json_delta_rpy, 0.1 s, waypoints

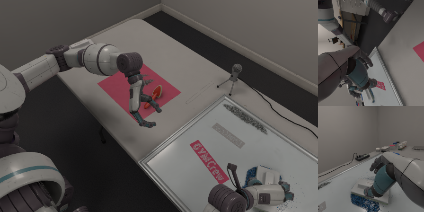R 750 -610 116, 65 17 -74, 47 -85 22, 68, tips 21 14 153, 30 102 155, 6 102 154. L 634 -115 143, 40 -63 -67, 91 36 21, 49, tips 21 -23 153, 30 -93 155, 6 -93 154. Camera 251 -604 967, 41 49 -77, 75 -67 -2

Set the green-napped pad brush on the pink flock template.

{"right": {"position": {"x": 14.3, "y": -21.4, "z": -4.3}, "rotation": {"roll": 2.0, "pitch": 2.0, "yaw": -2.2}, "grip": 0.56, "thumb": {"thumb_x": -0.2, "thumb_y": 0.2, "thumb_z": 0.0}, "index": {"index_x": 0.0, "index_y": -0.2, "index_z": 0.0}, "middle": {"middle_x": 0.0, "middle_y": -0.1, "middle_z": 0.3}}, "left": {"position": {"x": 0.5, "y": -0.2, "z": -0.4}, "rotation": {"roll": 0.1, "pitch": 0.4, "yaw": -0.1}, "grip": 0.41, "thumb": {"thumb_x": 0.1, "thumb_y": 0.3, "thumb_z": 0.0}, "index": {"index_x": 0.0, "index_y": -0.1, "index_z": 0.0}, "middle": {"middle_x": 0.0, "middle_y": -0.1, "middle_z": 0.0}}}
